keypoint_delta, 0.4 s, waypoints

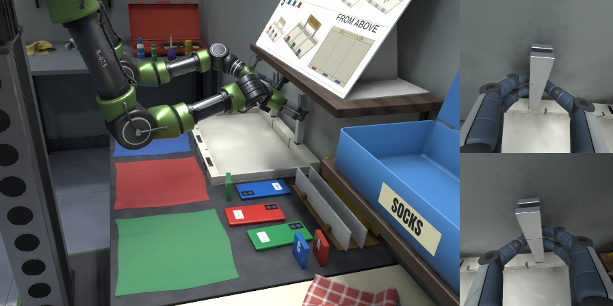R 240 473 1174, 85 47 23, 26 0 -97, 16, tips 0 -18 145, 12 15 146, -12 16 146. L 180 473 1395, 85 47 22, 25 0 -97, 16, tips 0 17 144, 12 -16 146, -12 -16 146. Base. Camera 625, 2 47 88, 100 -3 0

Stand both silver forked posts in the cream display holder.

R500503499504500486496501515t500519492i500483493m500484494 L501503502496501514504501485t500482492i500516493m500516493 B500500500
